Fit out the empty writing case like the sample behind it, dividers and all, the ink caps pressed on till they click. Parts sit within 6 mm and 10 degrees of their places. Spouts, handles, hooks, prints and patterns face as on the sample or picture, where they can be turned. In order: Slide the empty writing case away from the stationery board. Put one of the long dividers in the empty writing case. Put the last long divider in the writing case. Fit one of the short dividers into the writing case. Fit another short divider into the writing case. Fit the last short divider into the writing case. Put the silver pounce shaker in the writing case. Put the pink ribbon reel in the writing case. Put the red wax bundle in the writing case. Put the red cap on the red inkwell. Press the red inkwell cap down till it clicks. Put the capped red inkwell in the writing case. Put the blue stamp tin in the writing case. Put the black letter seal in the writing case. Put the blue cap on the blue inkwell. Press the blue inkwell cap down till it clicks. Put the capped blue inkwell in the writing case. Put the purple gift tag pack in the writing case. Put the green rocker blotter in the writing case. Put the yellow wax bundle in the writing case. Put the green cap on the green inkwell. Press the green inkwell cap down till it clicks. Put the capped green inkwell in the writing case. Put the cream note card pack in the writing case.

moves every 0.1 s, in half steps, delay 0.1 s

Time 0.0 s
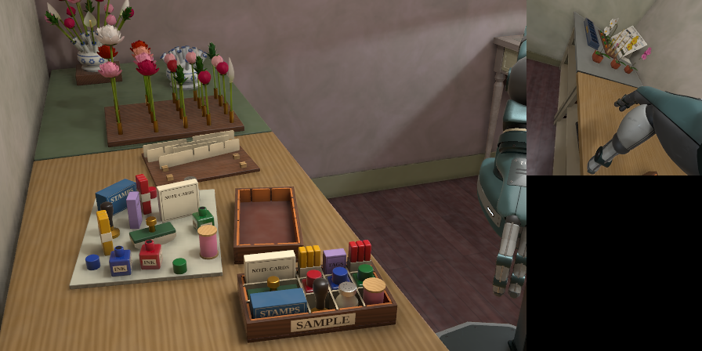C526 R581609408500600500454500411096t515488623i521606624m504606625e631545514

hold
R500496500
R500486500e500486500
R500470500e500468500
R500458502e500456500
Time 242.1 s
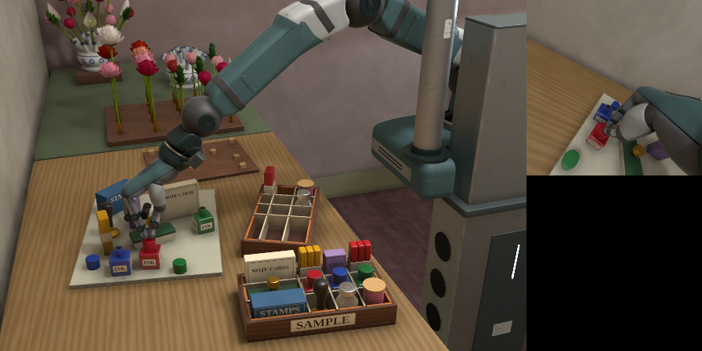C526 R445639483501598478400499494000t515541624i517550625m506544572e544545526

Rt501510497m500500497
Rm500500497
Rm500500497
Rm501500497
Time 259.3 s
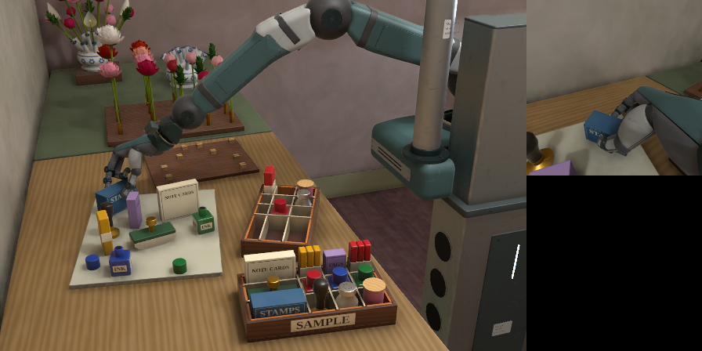C526 R418645539466582454420500559024t516520625i515573626m507544574e534555549

Rt500505500i500494500
Ri500497500
Rt499503499i500496499
Rt500507498i501492498m500500498
Rt500510497i501488497m500500497
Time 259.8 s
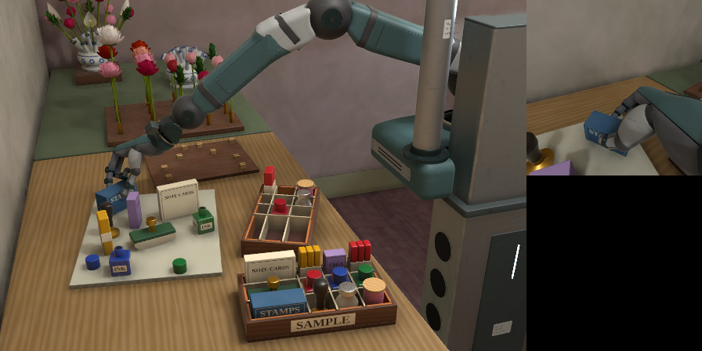C526 R418645539466582454420500559021t515522625i515571626m507544574e534555549

Rm500500497
Rt501511498m500500497
Rm500500497
Rm500500497
R500496500
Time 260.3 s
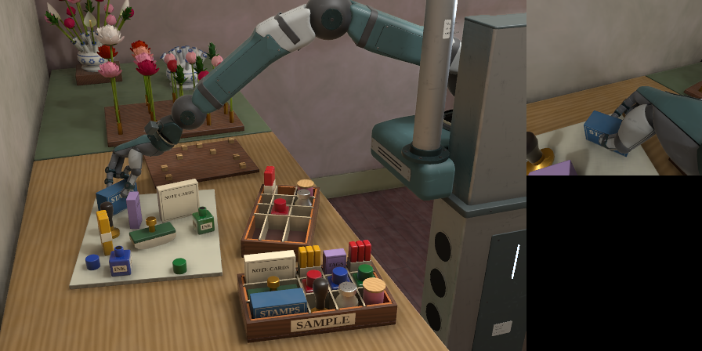C526 R418645539466582454420500559020t515522624i515569625m507544569e534555549

R500472500m500500497
R500444500
R502418500
R506404499m500500497
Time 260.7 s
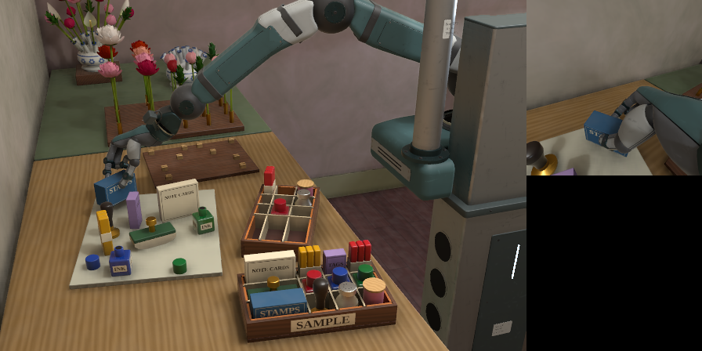C526 R418634539466582454420500559020t515522624i515569625m507544566e537549549

R519402493502498498500
R539412484502496498500
R567442472502494498500
R586474464502492498500
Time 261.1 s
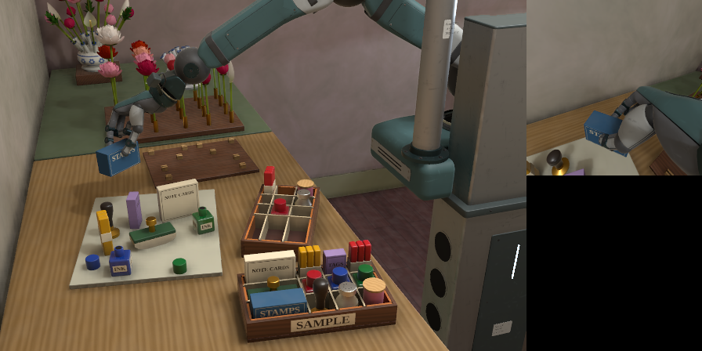C526 R426617536468583454418500557020t515522624i515569625m507544563e547535548

R595498460502492498500
R597510458500490498500
R597516458502490498500
R598518456502490498500
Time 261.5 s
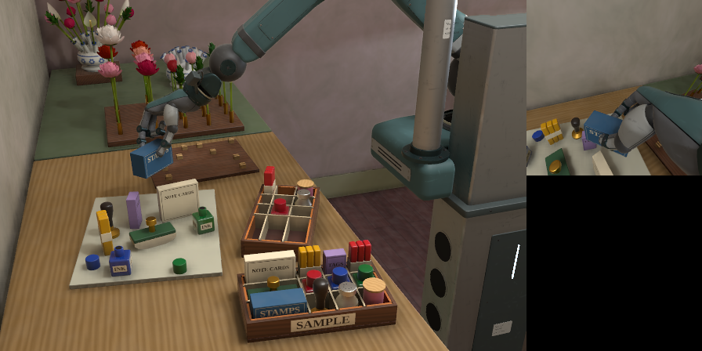C526 R447618528471583453414499552020t515522624i515569625m507544563e559523546

R598518456500490498500
R598518456500488498500
R598518456502488498500
R598516456502486498500
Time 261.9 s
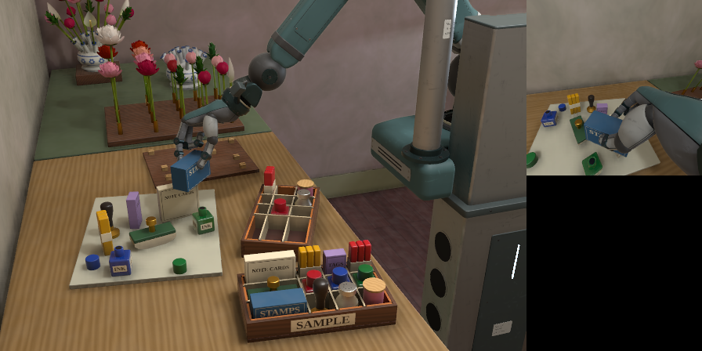C526 R468622519475584452411499545020t515522624i515569625m507544563e569516543

R596516456502486498500
R596516456500486498500
R598516456500486498500
R598516456502484498500
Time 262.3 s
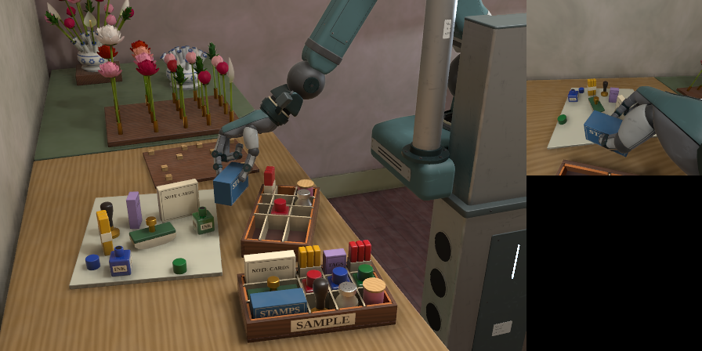C526 R488625510480585451406499535020t515522624i515569625m507544563e578512542

R596516456502482498500
R593516457502482498500
R585514460500484498500
R572516466500486498500
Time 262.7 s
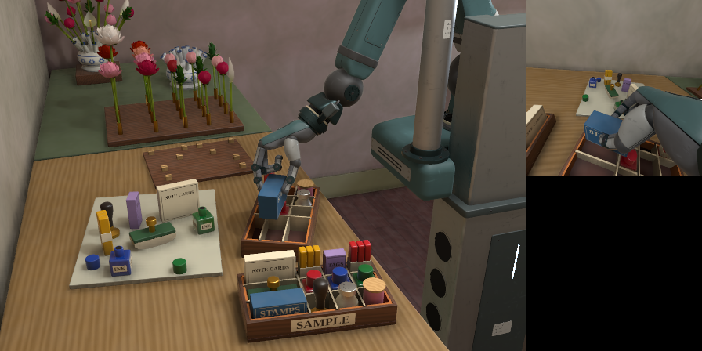C526 R508628502487586450403499524020t515522624i515569625m507544563e585509540

R548520475500490498500
R525526483500494498500
R509518491
R503506496500498500500
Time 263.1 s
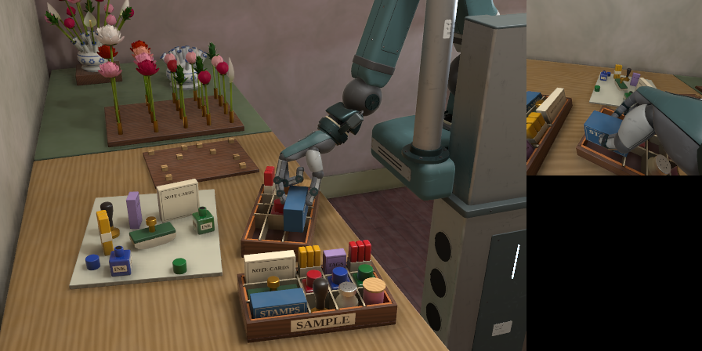C526 R515633499490586450402500519020t515522624i515569625m507544563e584510538

hold
hold
hold
R500502500500500502500
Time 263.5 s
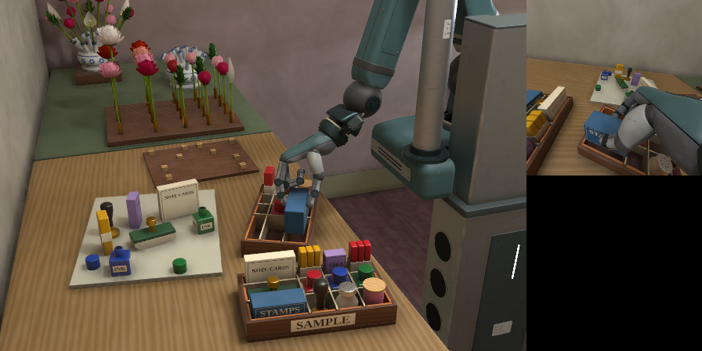C526 R515633499490586450402500518020t515522624i515569625m507544563e583510538

R502506500
R502510500500500502500
R500512500
R500512500
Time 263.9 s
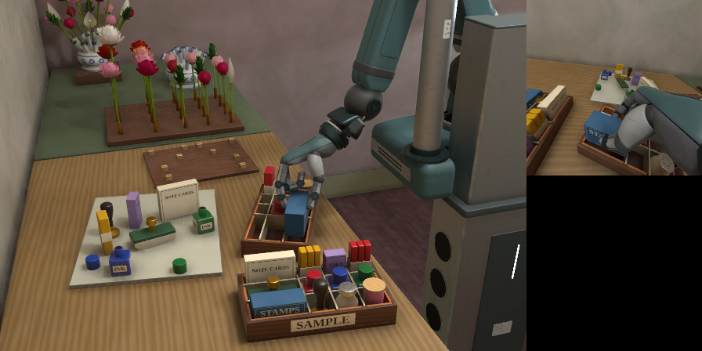C526 R515635499489586450402498518020t515522624i515569625m507544563e581511537

R500512500
R500510498
R500510498
R500510498
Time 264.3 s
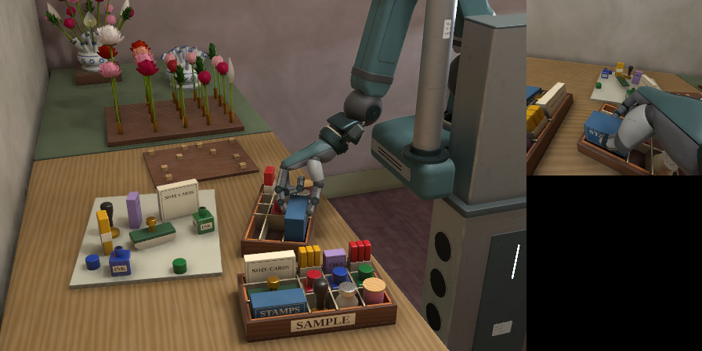C526 R515637498489586449402498518020t515522624i515569625m507544563e578512535

R500510500
R500510500
R502512502
R502512502
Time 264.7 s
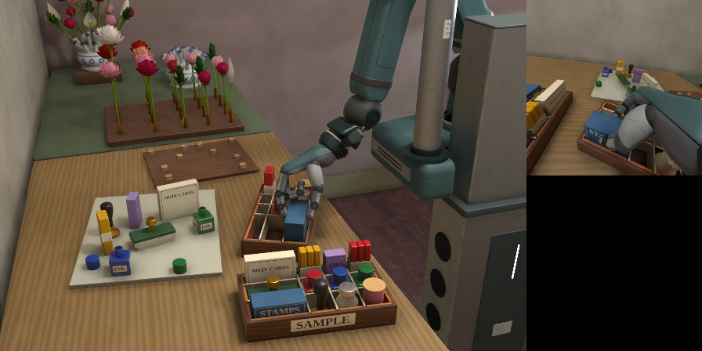C526 R515640498489586449402498518020t515522624i515569625m507544563e576514534

R500510502
R500510502
R500512502
R502512500
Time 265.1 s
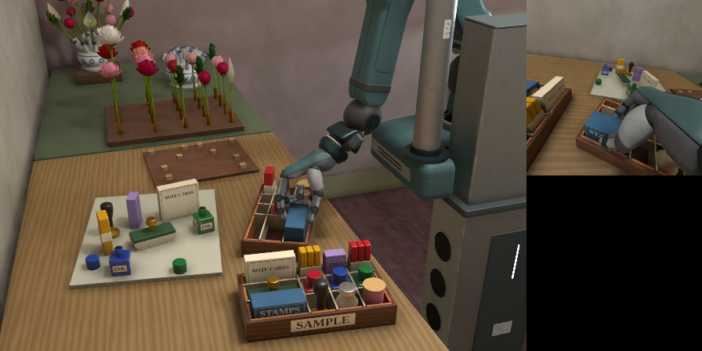C526 R515642499489586450402498518020t515522624i515569625m507544563e573515533

R502510500
R500510502
R500510502
R500508500
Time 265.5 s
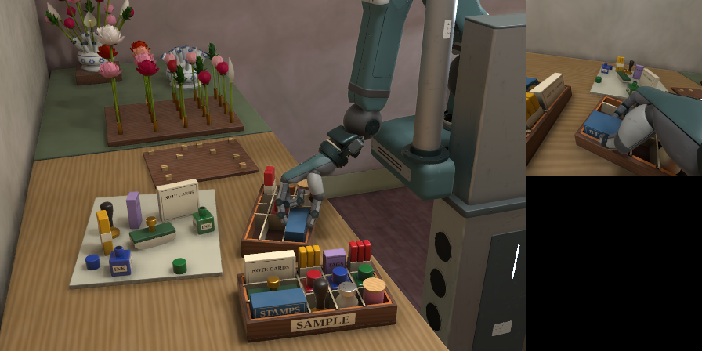C526 R515645499489586450402498518020t515522624i515569625m507544563e571517532

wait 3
Rt500506499i501494499
Rt499500500i500499500
Rt500498500i500502500
Rt500497500i500503500
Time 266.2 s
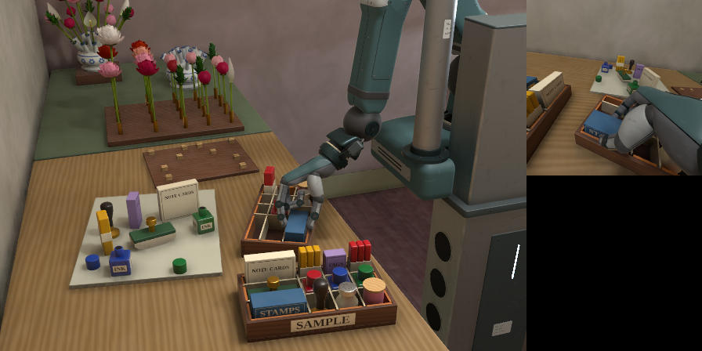C526 R515645499489586450402498518021t515521624i515570626m507544563e570517532

hold
hold
R500486500t500502500i500499500m500499504
R500462500502498500500i500499500m500499507
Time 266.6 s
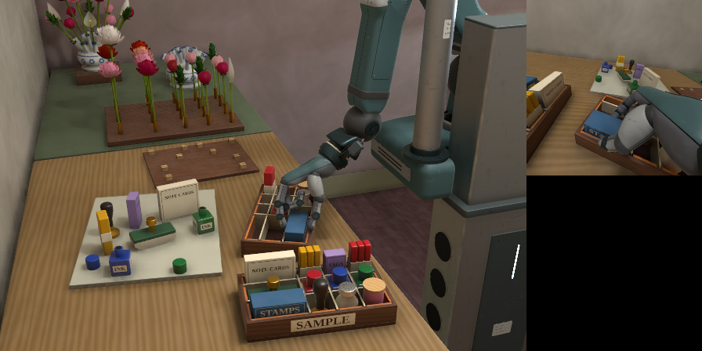C526 R515645499489586450402498518024t515519624i515573625m507544563e571517533

R483448504506498501500m500499507
R450448507512496502500m500500506
R420462508516496502500m499501504
R403480510516494500500m500500502
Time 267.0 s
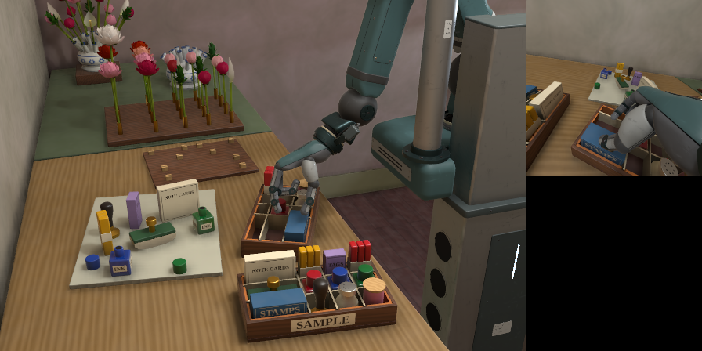C526 R508635500490588454401496516021t515521624i515572625m507543572e578512537

R397490511518494501500m500501502
R395492513518494501500
R397492515516494500500
R397492515516492500500
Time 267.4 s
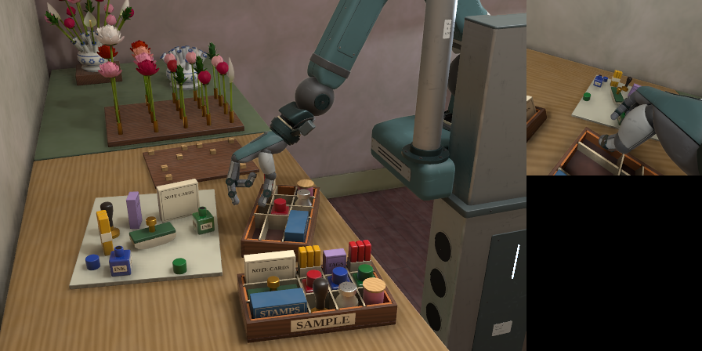C526 R486633502492594466401495510022t515521624i515572625m507544574e569517537

R397492515516490500500
R397492513516490500500
R397494515516490500500
R397494515516490500500
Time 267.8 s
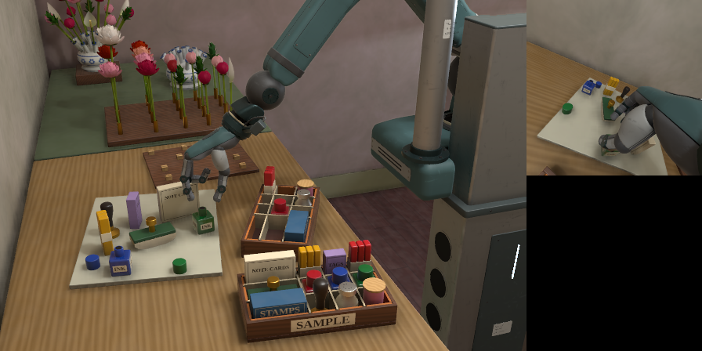C526 R464632505495597477400495503022t515521624i515572625m507544574e558525537

R397492513516488500500
R397492513516488500500
R397492513514488500500
R397492513514488500500
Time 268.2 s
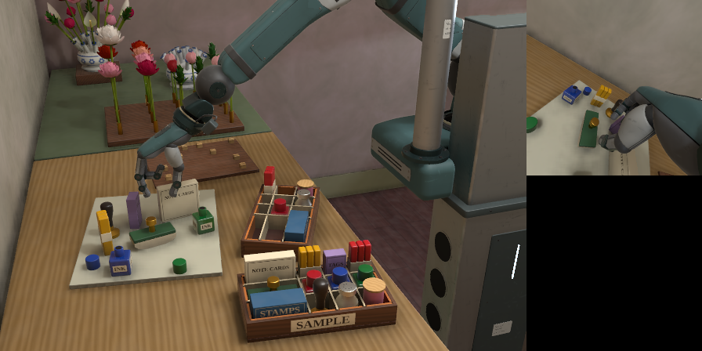C526 R442630508498599489400497493022t515521624i515572625m507544574e546538536

R405494512514488500500
R416494510512490500500
R436498507508492499500
R459508506506494501500
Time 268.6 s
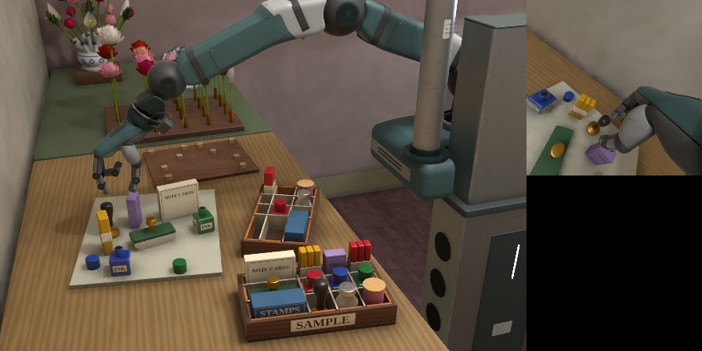C526 R423630511500600498401500484022t515521624i515572625m507544574e534558536

R479512503
R492506501
hold
hold
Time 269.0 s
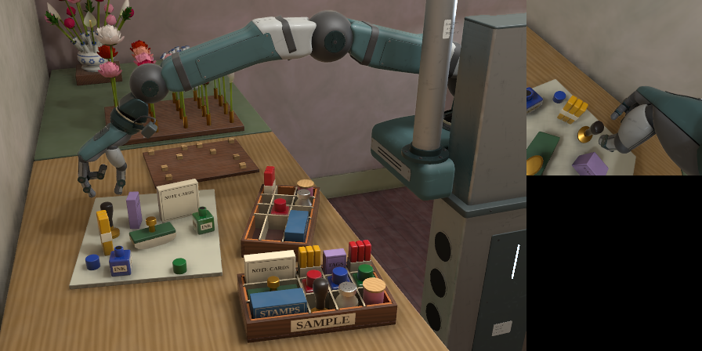C526 R419631511500600500402500482022t515521624i515572625m507544574e533563536

hold
hold
R501514494500498500500
R502528488
R502534488500498500500
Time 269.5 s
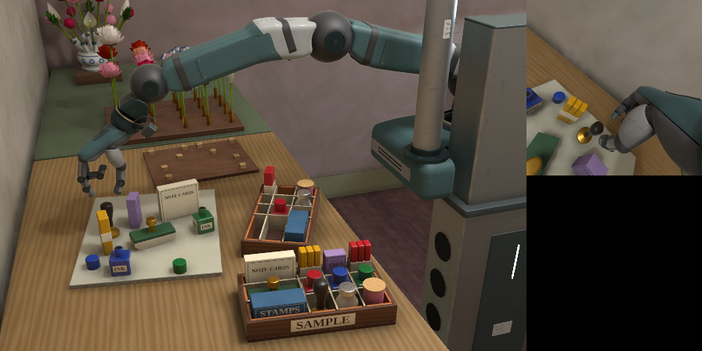C526 R419633511500600500402500482022t515521624i515572625m507544574e532565535

R501530492
R503524496
R500518498
R500510500
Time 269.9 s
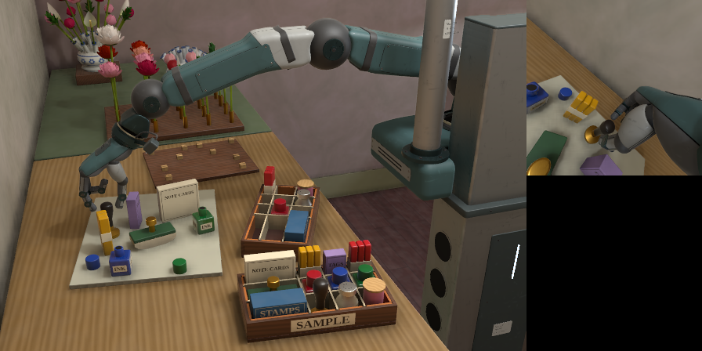C526 R419639509500600500402500481022t515521624i515572625m507544574e532567535

hold
hold
Rt500505500i500494500
hold
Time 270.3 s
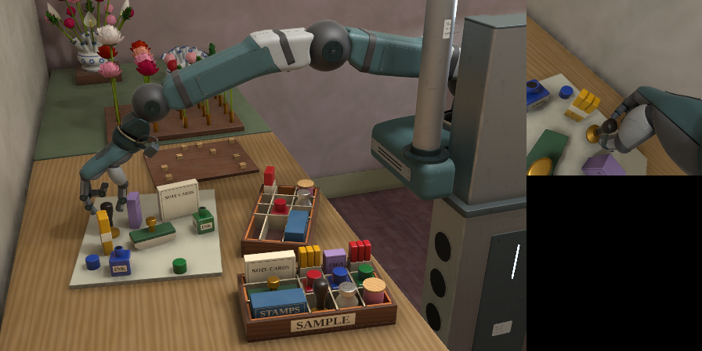C526 R419640509500600500402500481021t515522624i515571626m507544574e531567535

Ri500494500
Rt500504500i500494500
Rt500504500i501494500
Rt500504500i501494500
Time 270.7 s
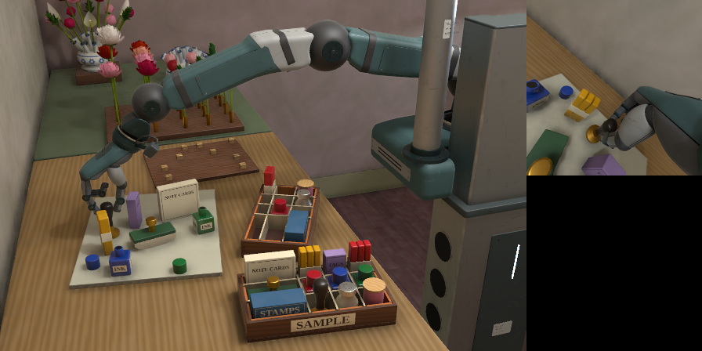C526 R419640509500600500402500481012t515527624i515564626m507544574e531567535

Rt500502499i500497499
Rt501506499i501493498m500500499
Rt501510497i501490496m500500497
Rt501511497
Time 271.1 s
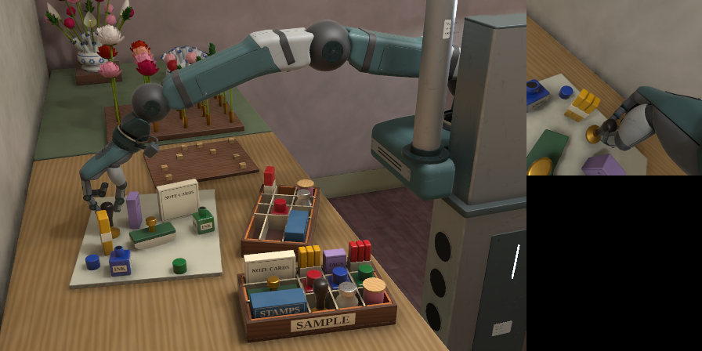C526 R419640509500600500402500481011t515527624i515562625m507544572e531567535

Rt501512497i502489497m500500497
Rm500500497
Rm500500497
Rm500500497
hold
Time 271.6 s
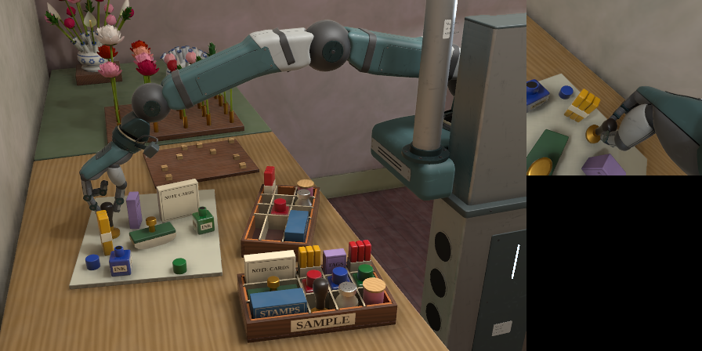C526 R419640509500600500402500481011t515528624i516562626m507544568e531567535

R500494500m500500497
R500472500
R502444500
R502416500m500500497
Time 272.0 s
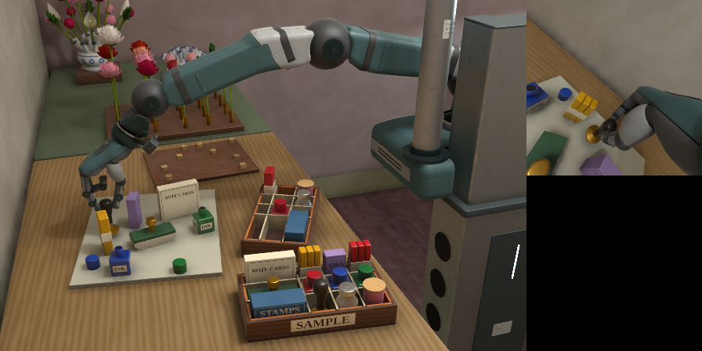C526 R419635509500600500402500481010t515528624i516562626m507544566e532564535

R506404501
R521404505
R545416511
R573446515
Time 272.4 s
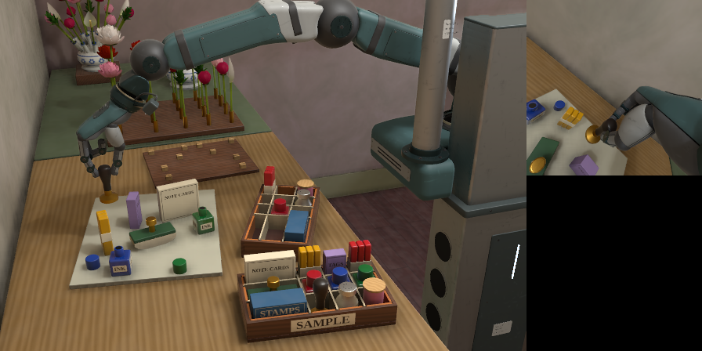C526 R424615510500600500402500481010t515528624i516562626m507544563e538550536

R594484520
R604510522
R604522524
R602528523
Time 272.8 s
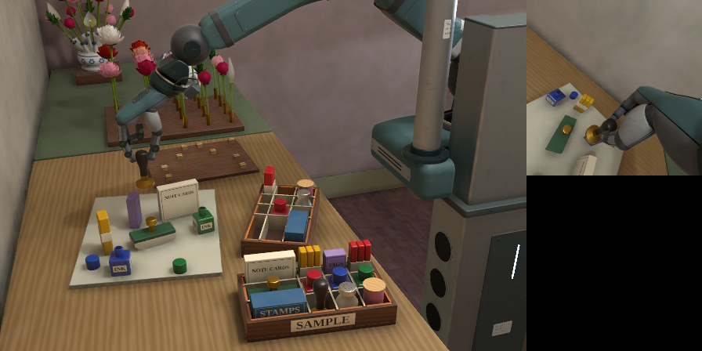C526 R445615515499600500402499481010t515528624i516562626m507544563e553529539

R602528523
R598526521
R590524520
R574520517
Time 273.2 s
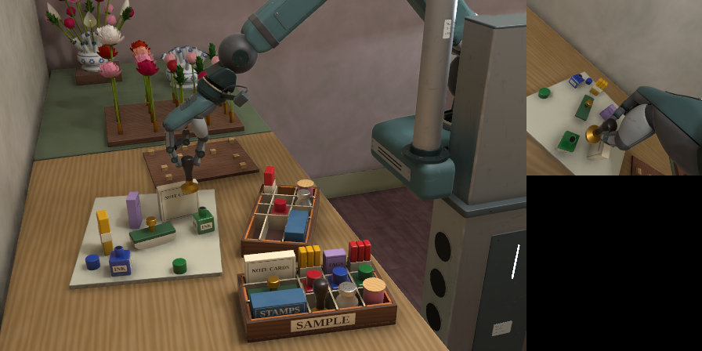C526 R465621519499600500402499481010t515528624i516562626m507544563e565519542

R557516513
R531508507
hold
R500500500
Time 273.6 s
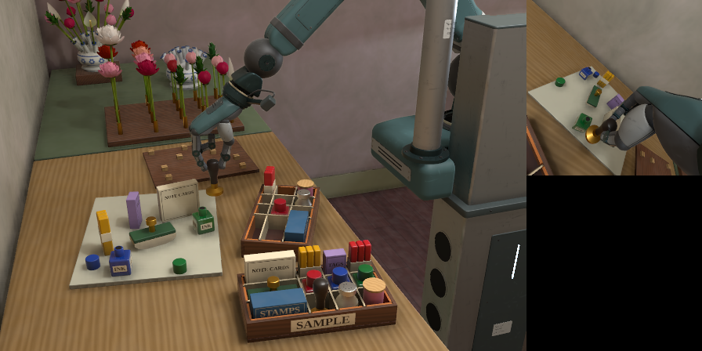C526 R473623521499600500402499481010t515528624i516562626m507544563e569516542

hold
B499500500
B490500503
Rt502511498i501489497m500501500 B475500507
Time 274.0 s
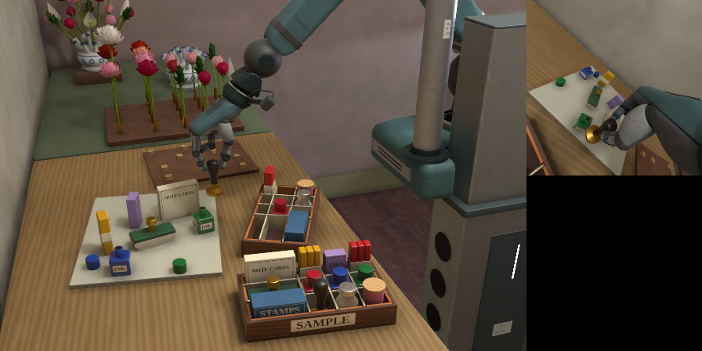C526 R473623520500600500402500481010t515528624i516562626m507544563e570516541

R501498496500500500500 B462500512
R503498494 B458499513
B464500512
B479500505
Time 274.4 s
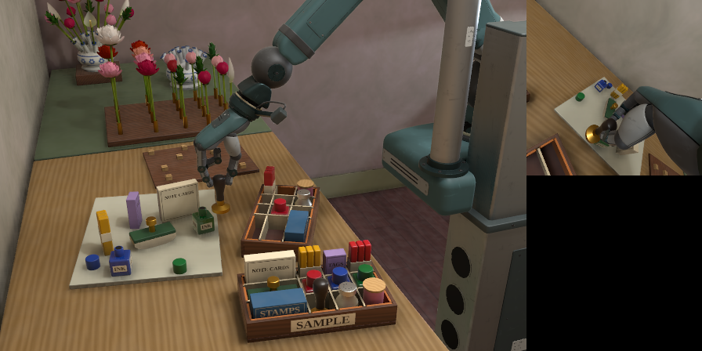C526 R479623498500600500402500478011t516528625i515562626m507545563e574516524

hold
hold
hold
hold
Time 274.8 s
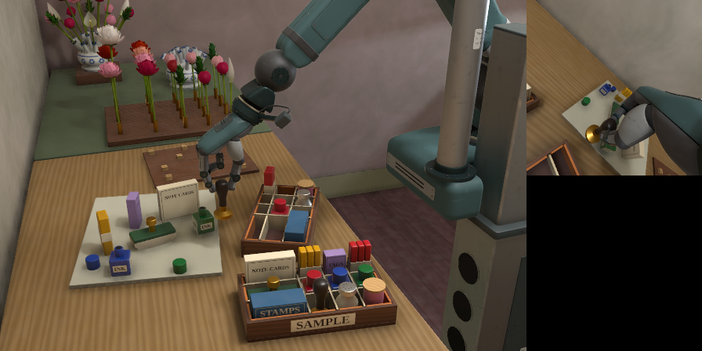C526 R479623497500600500403500478011t516528625i515562626m507545563e574516522

hold
hold
R523500511500502500500
R547500521
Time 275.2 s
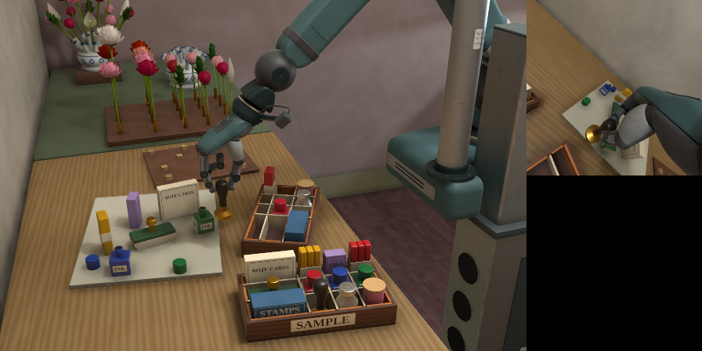C526 R481623498500600500402500478011t516528625i515562626m507545563e576515523

R566498532500504502500
R577500540500506500500
R585500543500506500500
R587500543500506500500
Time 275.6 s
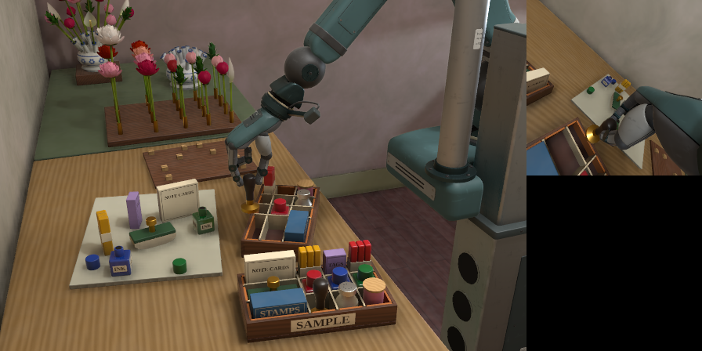C526 R497623505499600500402499482011t516528625i515562626m507545563e587509526

R587500543500508500500
R583502543500508500500
R571508537500506500500t500511497
R556516529500506500500
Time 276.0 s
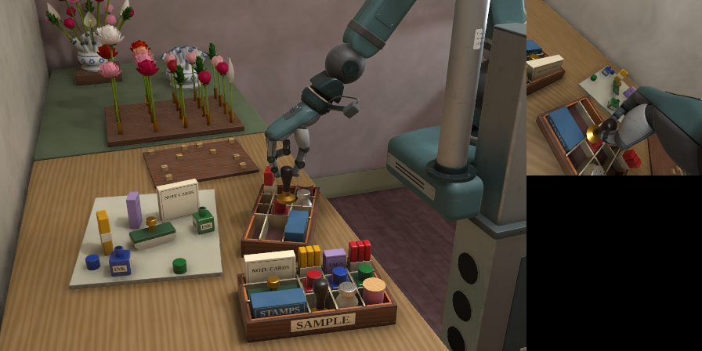C526 R514624514498600499401498487011t516528625i515562626m507545563e601505529

R530524517
R511530508
R500520502
R500506502500500498500
